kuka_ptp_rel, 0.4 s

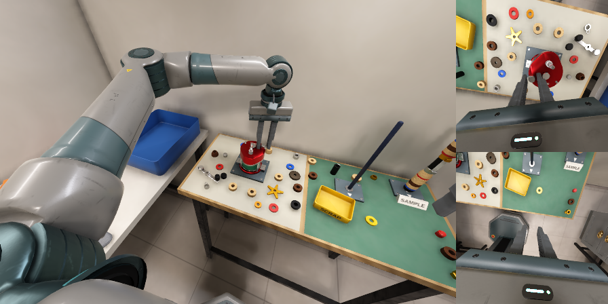R joints 120 53 -91 126 -62 98 71, 435 -246 1047, 0 0 -100, 8 -100 0, 29. L joints 100 30 -96 95 99 -88 -93, 633 136 902, 0 0 -100, -39 92 0, 26. Torso joints 588. Base. Camera 130 36 1320, 66 33 -68, 44 -90 0

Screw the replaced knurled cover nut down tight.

R: PTP_REL {A1 0.12, A2 -0.03, A3 0.06, A4 -0.14, A5 0.15, A6 0.12, A7 -0.06}
L: PTP_REL {A1 2.09, A2 -0.27, A3 -2.95, A4 -0.16, A5 1.95, A6 2.03, A7 48.59}
SET_torso({t1 -1.5})
